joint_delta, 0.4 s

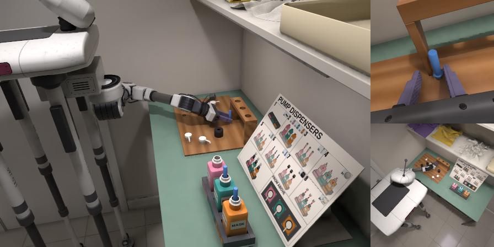R joints -87 76 100 132 159 52 -62, 763 101 23, 88 -3 -47, -3 -100 0, 40. Torso joints 589. Base. Camera 406 -1012 703, 11 85 -52, 98 -17 -6

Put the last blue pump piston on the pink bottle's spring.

R468519493553484518493500 B500500500
